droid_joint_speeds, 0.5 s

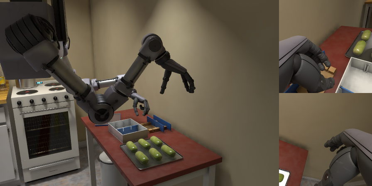R joints 30 -15 114 164 107 172, 549 -84 337, 0 -1 -100, 100 1 0, 96, tips 15 -12 123, 26 105 124, 5 106 125, -16 106 122, -40 102 103. L joints 4 36 94 76 -66 -20, 472 333 106, -11 -46 -88, -91 40 -10, 25, tips 15 -27 124, 22 -66 126, 5 -67 125, -11 -40 66, -27 -37 59. Torso joints 676. Base. Camera 238 -982 553, 17 96 -23, 98 -18 -2

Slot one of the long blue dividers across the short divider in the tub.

[0.00, 0.00, 0.00, 0.00, 0.00, 0.00, 0.00, 0.000, 0.000, 0.000, 0.000, 0.000, 0.000, 0.000, 0.000, 0.000, 0.000, 0.000, 0.000, 0.000, 0.000, 0.000, -0.03, -0.15, 0.00, -0.57, 0.42, 0.63, 0.74, 0.000, 0.000, 0.000, 0.000, 0.000, 0.000, 0.000, 0.000, 0.000, 0.000, 0.000, 0.000, 0.000, 0.000, 0.000, 0.000, 0.000, 0.000, 0.000]
